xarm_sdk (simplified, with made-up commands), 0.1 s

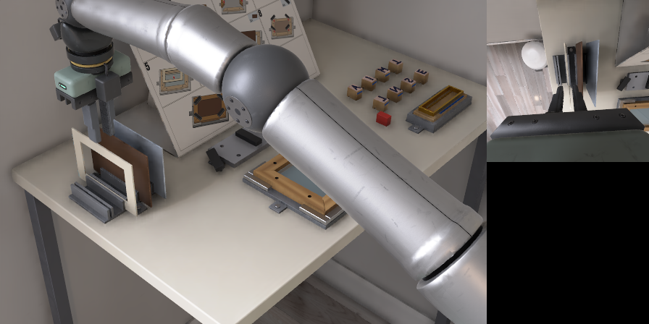R 747 13 996, 0 0 -100, 1 -100 0, 17. Camera -93 570 1665, 55 -58 -60, -72 -69 0
arm.set_servo_cartesian([747.5, 12.9, 996.0, 180.0, 0.3, 0.6])
arm.set_gripper_position(130)

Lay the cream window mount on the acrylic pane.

arm.set_servo_cartesian([748.0, 12.4, 991.4, 180.1, 0.2, 0.5])
